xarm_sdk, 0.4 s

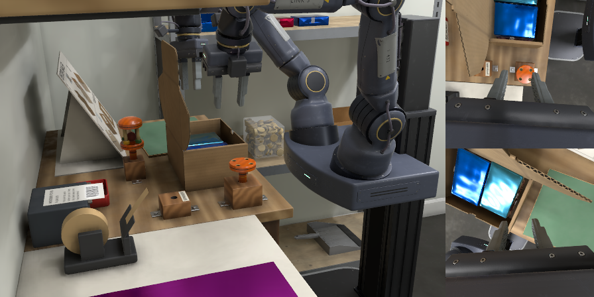R 486 -44 198, 4 18 -98, 49 -86 -14, 40. L 473 280 231, 0 -29 -96, -100 0 0, 40. Base. Camera 747 1219 479, -25 -91 -34, -96 27 -3
right.set_servo_cartesian([486.4, -44.5, 198.4, -171.7, -7.0, 28.8])
right.set_gripper_position(308)
left.set_servo_cartesian([473.2, 280.1, 231.4, 179.9, -16.8, -90.1])
left.set_gripper_position(306)
base.move(0.0, 0.0, 0.0)

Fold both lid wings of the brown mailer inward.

right.set_servo_cartesian([508.9, -90.7, 221.4, -170.3, -15.7, 44.0])
left.set_servo_cartesian([498.8, 275.7, 248.3, 179.9, -14.3, -89.6])
base.move(0.0, -0.2, 0.0)
